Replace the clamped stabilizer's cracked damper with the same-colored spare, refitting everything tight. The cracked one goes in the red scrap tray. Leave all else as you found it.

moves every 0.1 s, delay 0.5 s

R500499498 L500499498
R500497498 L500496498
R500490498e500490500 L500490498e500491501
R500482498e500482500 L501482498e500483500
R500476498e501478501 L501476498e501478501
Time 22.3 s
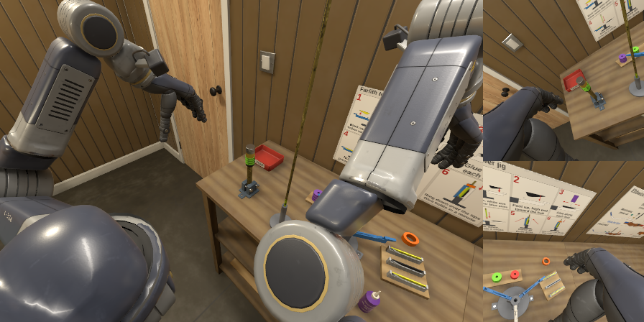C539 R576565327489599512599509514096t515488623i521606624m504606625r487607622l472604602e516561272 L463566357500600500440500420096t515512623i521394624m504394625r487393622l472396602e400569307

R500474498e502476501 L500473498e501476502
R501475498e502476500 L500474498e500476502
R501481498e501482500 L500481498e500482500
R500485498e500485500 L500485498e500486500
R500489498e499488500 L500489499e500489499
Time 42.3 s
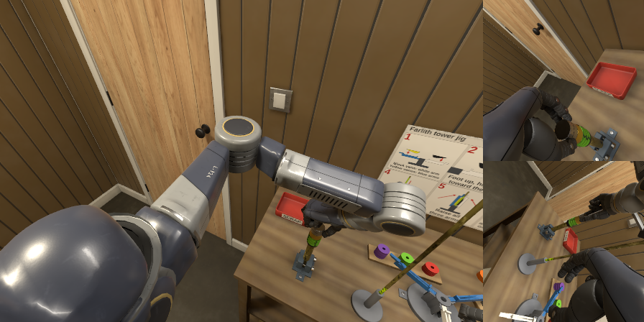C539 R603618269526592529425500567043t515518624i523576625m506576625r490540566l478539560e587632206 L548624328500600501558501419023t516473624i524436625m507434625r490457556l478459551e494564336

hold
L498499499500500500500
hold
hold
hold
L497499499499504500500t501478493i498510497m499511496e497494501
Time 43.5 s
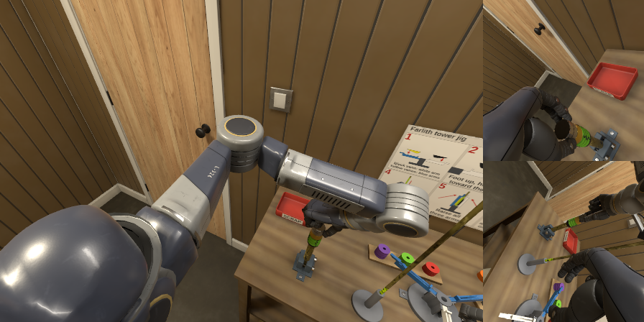C539 R603617269526592529425500567043t515518624i523576625m506576625r490540566l478539560e587632206 L548624327499600501557501418023t516473624i524436625m507434625r490457556l478459551e495563335

L499500499500552500500t499503500r500502506l501502505e448492509
L499500499500553499500r500502504l500501504e444494505
L498499499499552499500r500502506l499499504
L498499499499545499500l500500504e453502499
L499499498500538499500r500501505l501501504
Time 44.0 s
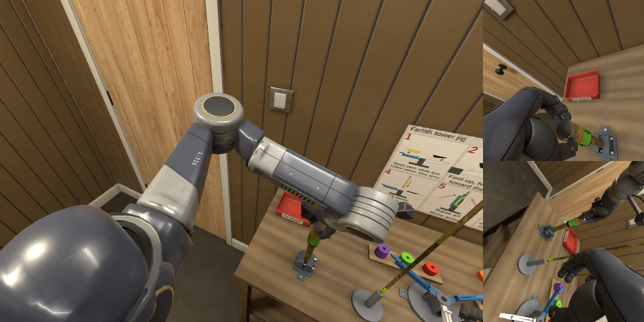C539 R603617269526592529425500567043t515518624i523576625m506576625r490540566l478539560e587632206 L548624328500600500509500400030t516477624i524432625m507431625r490457556l478459551e483553339

L500499499500535499500r500500502e476507498
L500499500499534499500r500500501
L500499500499532499500
L500499500500532499500
L499500499501534499500
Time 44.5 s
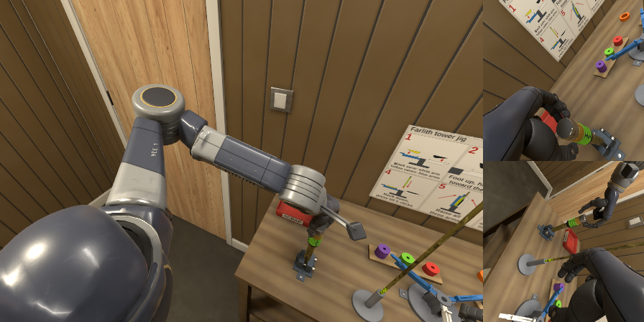C539 R603617269526592529425500567043t515518624i523576625m506576625r490540566l478539560e588632206 L548624328499600500418499443038t515480624i524427626m507427625r490459563l478460557e456551340

L499500499500535500500
L499500499500536500500
L500500498500542500500e525525504
L500500499501549500500
L500499499501552499500e547508503
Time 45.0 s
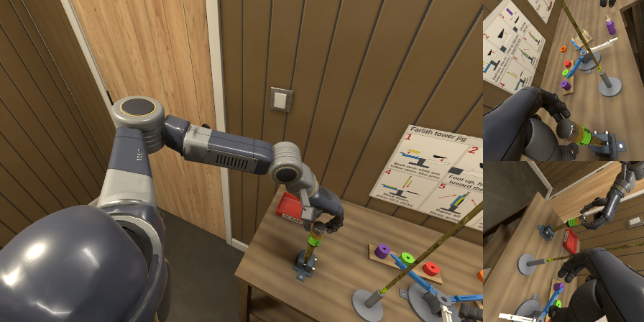C539 R603617269526592529425500567043t515518624i523576625m506576625r490540566l478539560e588632206 L548624328500600500400500503038t515480624i524427626m507427625r490460566l479461559e446558340

L499500498500553500500
L499499499500553500500e554498496
L499499499501551500500
L499499499501534500500
L499500499501514501500
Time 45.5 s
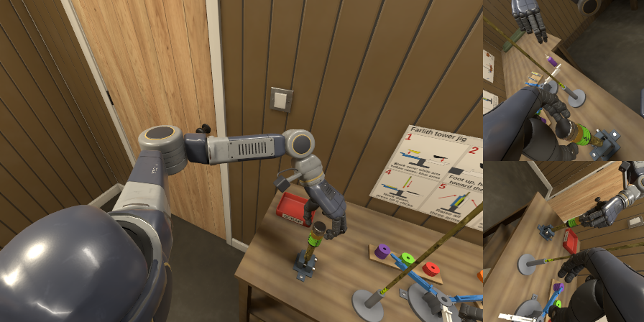C539 R603617269526592529425500567043t515518624i523576625m506576625r490540566l478539560e588632206 L548624328500600500430500571038t515480624i524427626m507427625r490460566l479461559e456574342

hold
L497499500501500500500
L498499500
Lt500497500i500503500m499503500
Lt500494500i500506500m499505500
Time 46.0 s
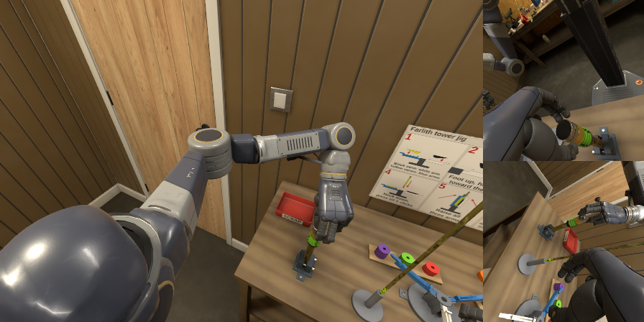C539 R603618269526592529425500567043t515518624i523576625m506576625r490540566l478539560e587632206 L548624327500600499508501600038t515480624i524427626m507427625r490460566l479461559e480574340

Lm500505500
Lt500495500i500506500m500505500
Lt500500499i500506500m500505500
Lt500501500i500506500m500501500
Lt501492498i499503499m500504498
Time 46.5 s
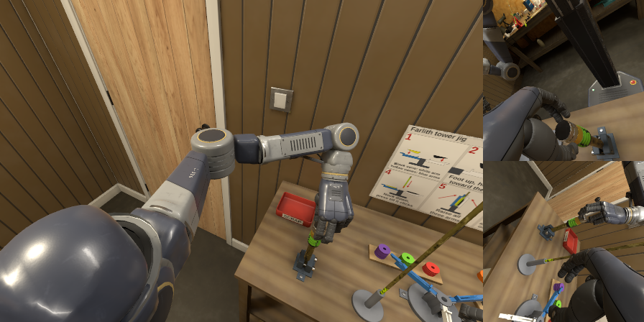C539 R603617269526592529425500567043t515518624i523576625m506576625r490540566l478539560e588632206 L548624327500600500514500599037t515480624i524427626m507427625r490460566l479461559e482574340

L499500500t502481496i498506498m500507497r500500497l500499498
L499500500500499500500t502478494i498507497m500509496l501500497
L499500500500490500500t501482495m500507497e491498502
L499500499500477500500i499509497m500508497r500500497l501500498
L499499499500463500500t502482495i499510497m499509497l500500498e465504506
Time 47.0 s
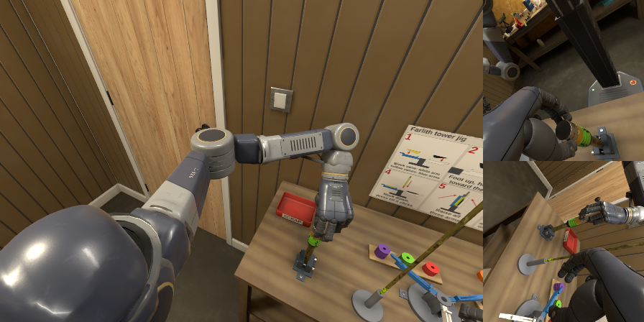C539 R603617269526592529425500567043t515518624i523576625m506576625r490540566l478539560e587632206 L548624327500600500514500599027t515476624i524435626m506433626r490460566l479461559e482574340

L499499499500453499500m499510497r500500497l500500498
L499499500500448499500t502481495r500500497l500500498e448501502
L499499500500447500500t503480494i498511497m500510496l500499498
L499499500500449500500t503478493i497512497m500512496r500499497l500499498e459486497
L500499500500453500500t503477492i497513496m500512495l500499498e470471497
